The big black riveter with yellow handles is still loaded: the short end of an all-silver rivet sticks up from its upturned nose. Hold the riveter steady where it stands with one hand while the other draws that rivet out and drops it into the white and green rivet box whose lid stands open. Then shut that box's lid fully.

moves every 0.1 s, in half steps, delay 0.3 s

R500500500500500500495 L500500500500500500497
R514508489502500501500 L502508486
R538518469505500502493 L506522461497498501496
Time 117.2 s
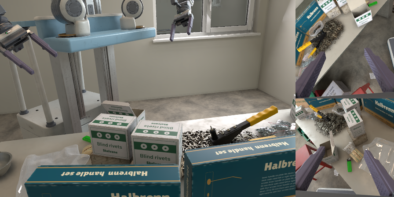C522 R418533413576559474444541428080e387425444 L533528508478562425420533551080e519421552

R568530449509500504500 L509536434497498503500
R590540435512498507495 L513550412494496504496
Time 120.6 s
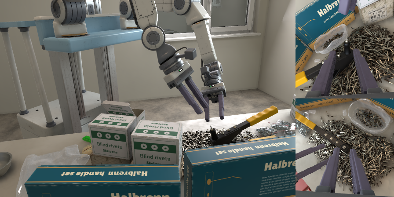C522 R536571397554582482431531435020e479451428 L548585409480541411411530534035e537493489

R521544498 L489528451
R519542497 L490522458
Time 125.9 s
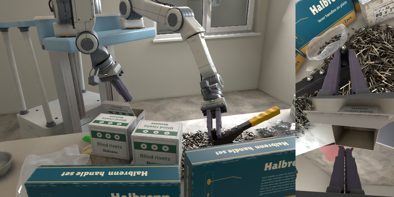C522 R478574434541588526416524550002e454445413 L545593395480540411411531534014e531508485

R499556502
R499560502
R500556500
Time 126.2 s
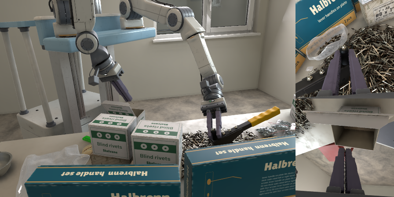C522 R478575434541588526416524549002e454446413 L545593395480540411411531534014e531508485

R500550500500500500518
R500534500
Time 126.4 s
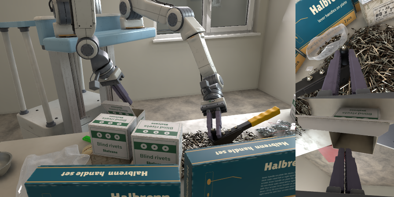C522 R478579434541588526416524549002e456450410 L545593395480540411411531534014e531508485

hold
hold
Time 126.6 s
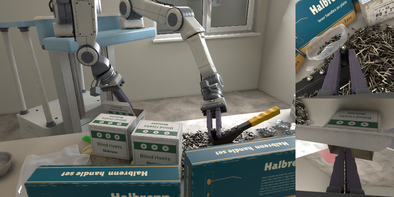C522 R478584435541587526416524549002e457456407 L545593395480540411411531534014e531508485

R500500500 L499502502503500499522
hold
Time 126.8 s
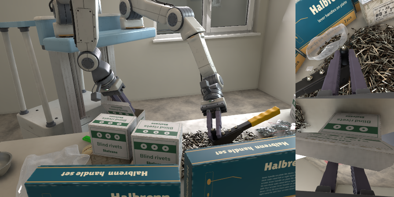C522 R478588435541587527416524549020e458460406 L545593395480540411411531534014e531508485

L498498499
L499494497500500500500
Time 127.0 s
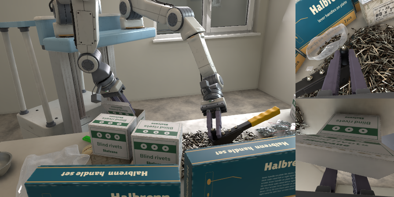C522 R478588435541587526416524549020e458461405 L545593395480540411411531534014e531508485

hold
L500498500
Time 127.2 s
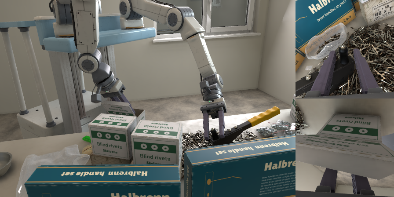C522 R478588435541587526416524549020e458461405 L545594396480541411411530534036e531508485

hold
hold
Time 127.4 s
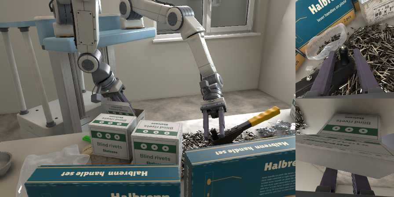C522 R478588435541587526416524549020e458460405 L545594395480541411411531534036e531507485

hold
hold
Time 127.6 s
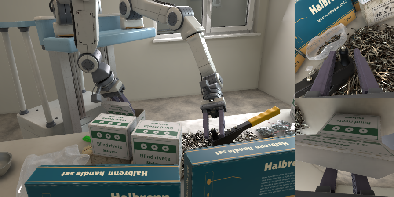C522 R478588435541587526416524549020e458460405 L545593395480541411411530534036e531507485

R499480497500500500497 L506484527
R498458495500500500494 L507472553502500501500
R497432492 L493468585507500503500
R496418489500500500496 L468478602515500505504
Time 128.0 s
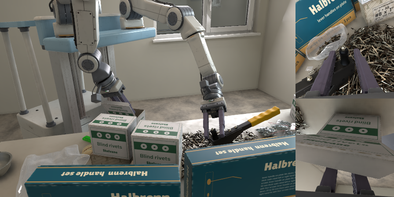C522 R478588435541587526416524549020e458460405 L545593395480541411411530534036e531507485

R492410483 L441490610523498508500
R489410475 L421498610526498509500
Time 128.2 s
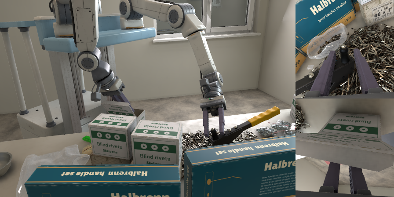C522 R477586434541587526416524549014e457458406 L546591399480541411411530534036e532503485

R482424457 L407504608530498511500
R475440439500500500497 L400508603532500512504
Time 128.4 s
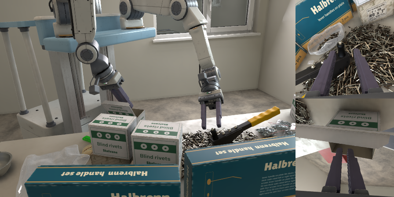C522 R477579433541588526416524549009e455451410 L544589407479543412411528535040e535496487

R468462423 L394508598532500512500
R463478416500500500495 L388508591532500512503
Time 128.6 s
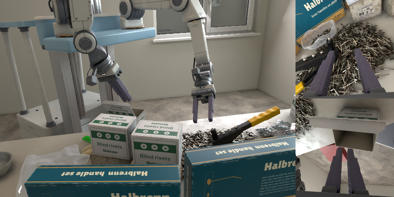C522 R476572432541587526416524549009e451442414 L538589416479549415410523536040e535488487

R461492415 L383506586532500512500
R463502420 L380506580532498512500
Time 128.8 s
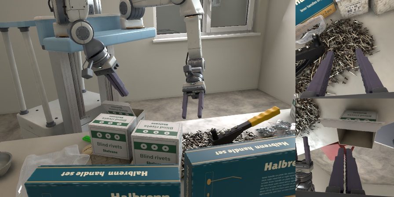C522 R475566427541587526417524549003e446437417 L530589425478556420409517537044e534482487

R474520445 L378506573532498512500
R487540475 L374506567532498512504
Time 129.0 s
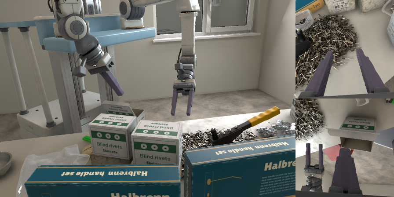C522 R472564420541587526417524549000e442436417 L521590432476562425408511538047e532477486

R497552497 L372506557532500512500
R502556505 L375506546528500510500
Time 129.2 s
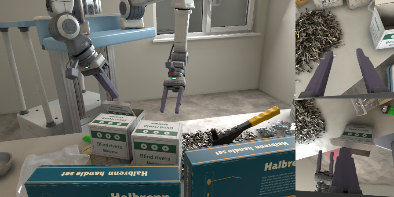C522 R469563413541587526417524549000e438437415 L511590439474568431408504538047e527474483

R503552508 L398510519523500508500
R503544508 L425514491
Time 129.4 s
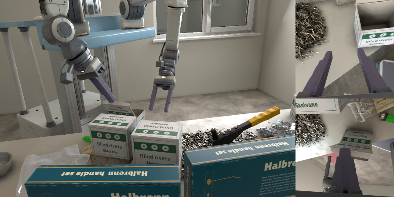C522 R467566410541587526417524549000e437439412 L501591445473573437407498538051e522471480

R502530505 L454516471507500503500
L471516466
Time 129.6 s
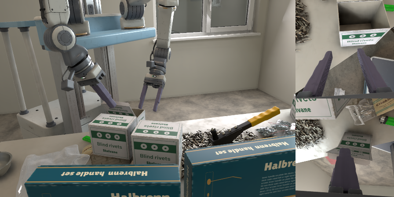C522 R467571410541587526417524549000e438443409 L490591449470577444408491537051e514469476

L485510474
L493504486500500500500
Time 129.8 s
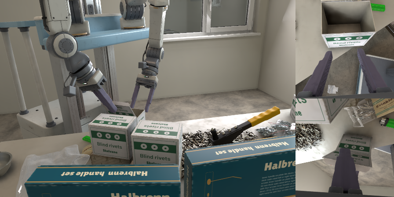C522 R468575411541587526416524549000e439447406 L483592449469579448408488536051e506469473

hold
hold
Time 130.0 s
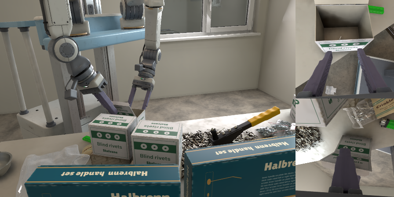C522 R468576411541587526417524549000e439448405 L480594446469580449408487536051e503470472

hold
R507490518
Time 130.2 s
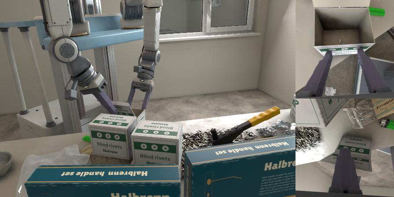C522 R468577411541587526417524549000e439448405 L479594445468580449408487536051e501470471

R514478537
R521472553
R523472556
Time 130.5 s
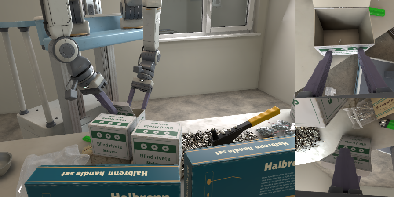C522 R468577411541587526417524549000e439448405 L479594445469580449408487536051e501470471

R524480559
R525488561
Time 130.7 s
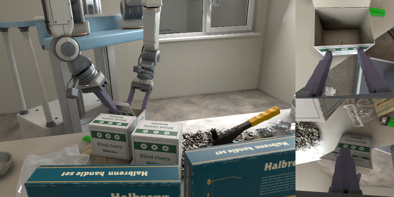C522 R469575413541587526417524549000e440447407 L479594445469580449408487536051e501470471

R525500563
R523512562
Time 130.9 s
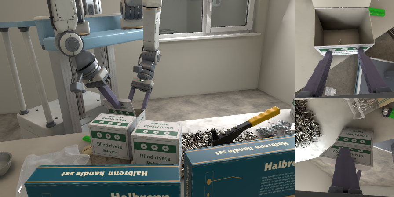C522 R470573418541588526416524549000e442444409 L479594445469580449408487536051e501470471

R520524559
R518534554
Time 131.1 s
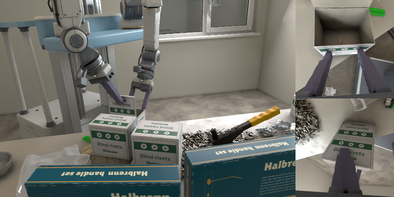C522 R473572423541588526417524549000e445442411 L479594445469580449408487536051e501470471

R515542546
R510546537
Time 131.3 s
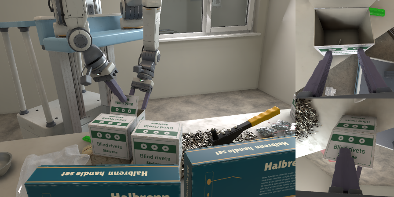C522 R475572428541588526417524549000e448443412 L479594445469580449408487536051e501470471

R506542527
R504536517
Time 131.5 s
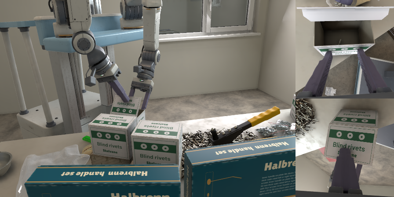C522 R476575433541587526416524549000e452446412 L479594445469580449408487536051e501470471

R502528510
R501524507
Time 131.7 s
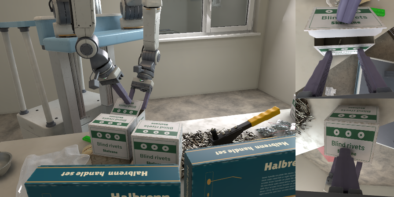C522 R477578437541587526416524549000e456450411 L479594445469580449408487536051e501470471

hold
hold
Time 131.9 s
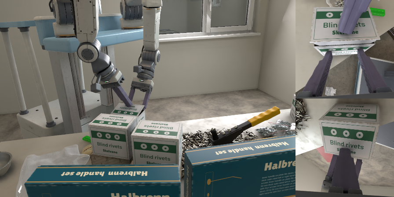C522 R478582438541587526416524549000e458454409 L479594445469580449408487536051e501470471

hold
hold
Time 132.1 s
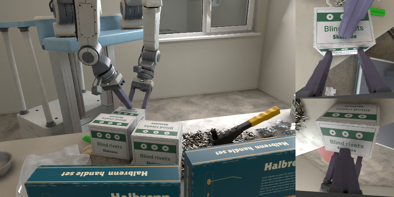C522 R478584439541587526416524549000e459456408 L479594445469580449408487536051e501470471

R498480499 L510488517
R494454493 L521474537
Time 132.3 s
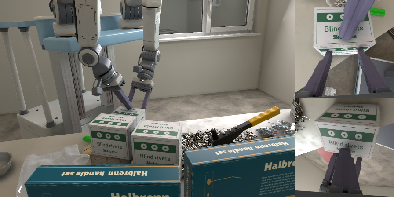C522 R478584439541587526417524549000e460457408 L479594445469580449408487536051e501470471

R478432475 L530452557
R459424454 L534434561
R444426438 L534426561
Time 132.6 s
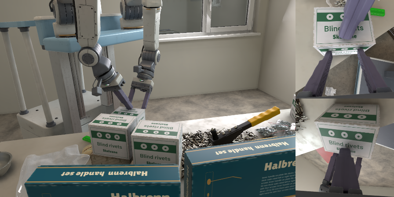C522 R478584439541587526416524549000e459457408 L479594445469580449408487536051e502470471

R441430435500500500540 L533426558500500500529
R448442444499500502540 L527438549
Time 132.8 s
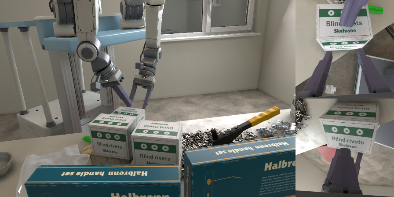C522 R477579438541587526416524549000e456451410 L482591450469580449408487536051e505467473

R459456458499498502540 L521454537
R476474476500498500540 L512474523
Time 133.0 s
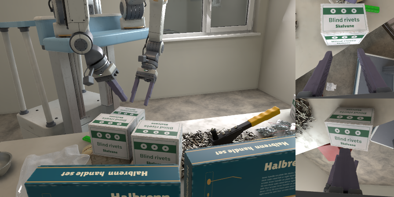C522 R473572433541587526417525550000e448443412 L485585455469580448408487536051e509461477

R488488488500498500540
L501496503
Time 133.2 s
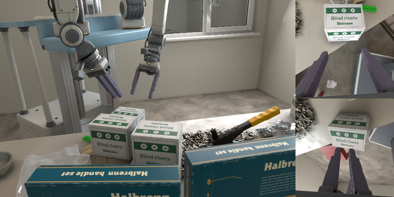C522 R468567428541587526417525550030e441438414 L487579459469580448408487536080e513455482

hold
hold
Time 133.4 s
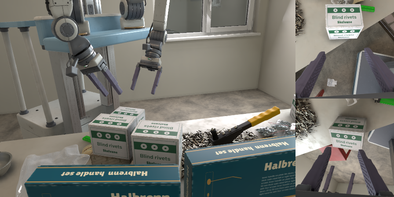C522 R465564425541588526416524549069e437435416 L489576462469580448408487536080e514452485

hold
hold
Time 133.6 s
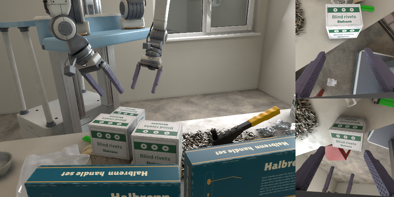C522 R465564424541588526416524549080e437435416 L489575462469580449408487536080e514452485

hold
hold
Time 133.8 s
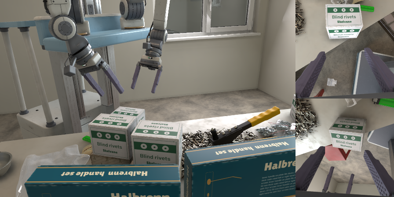C522 R465564424541588526416524549080e437435416 L489575462469580449408487536080e514452485

hold
hold
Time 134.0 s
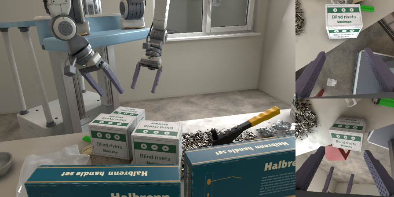C522 R465564424541588526416524549080e437435416 L489575462469580449408487536080e514452485

hold
hold
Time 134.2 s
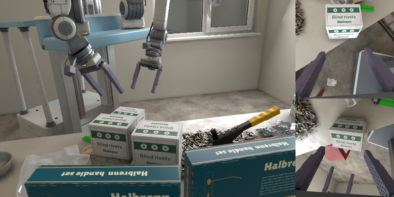C522 R465564424541588526416524549080e437435416 L489575462469580449408487536080e514452485

hold
hold
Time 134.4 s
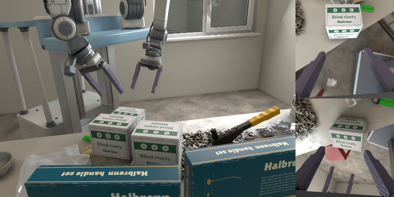C522 R465564424541588526416524549080e437435416 L489575462469580449408487536080e514452485

done
